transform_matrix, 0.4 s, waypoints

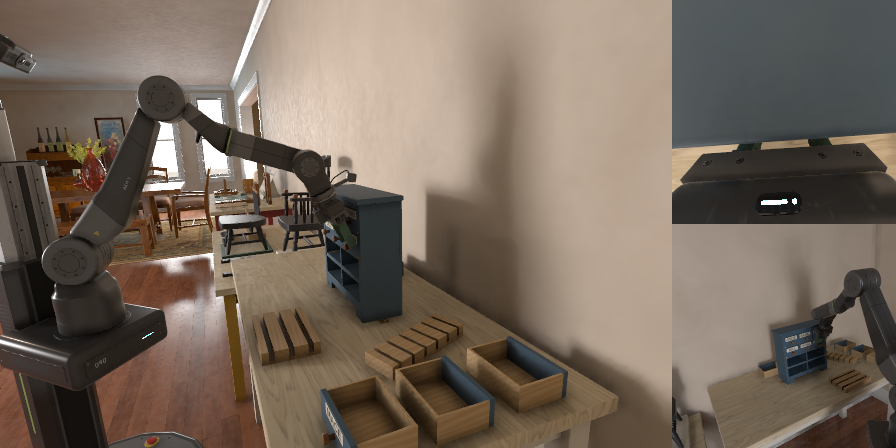R 633 332 999, 32 28 -91, 66 -75 0, 52. Base. Camera 975 -555 1252, -38 90 -21, 93 38 -4
matrix: 0.683 0.657 0.320 0.633 0.595 -0.754 0.277 0.332 0.423 0.001 -0.906 0.999; gripper: 0.052
base: 0.000 0.000 0.000

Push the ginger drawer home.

matrix: 0.680 0.657 0.326 0.627 0.593 -0.754 0.281 0.325 0.430 0.002 -0.903 1.002; gripper: 0.024
